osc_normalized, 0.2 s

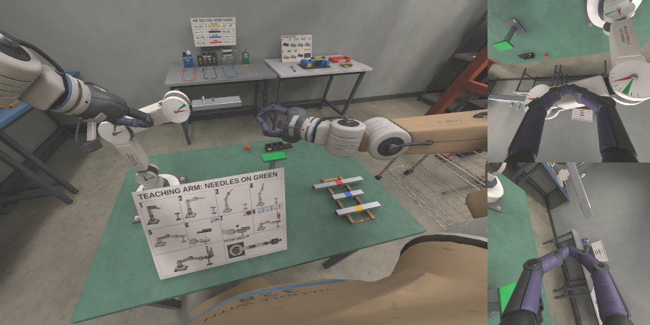R 491 -243 360, 89 42 -19, 35 -36 87, 0, tips 0 -6 145, 0 4 146. L 517 71 395, 55 -39 -74, 43 89 -15, 0, tips 0 7 145, 0 -3 146. Base. Camera 93 -33 622, 65 -25 -72, -36 -93 0

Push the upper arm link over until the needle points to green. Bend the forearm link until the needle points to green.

[-0.069, 0.252, 0.026, 0.146, -0.028, -0.041, 1.00, 0.000, 0.000, 0.000, 0.000, 0.000, 0.000, -0.046, 0.250, -0.082, -0.141, 0.040, 0.017, 1.00, 0.000, 0.000, 0.000, 0.000, 0.000, 0.000, 0.000, 0.000, 0.000]
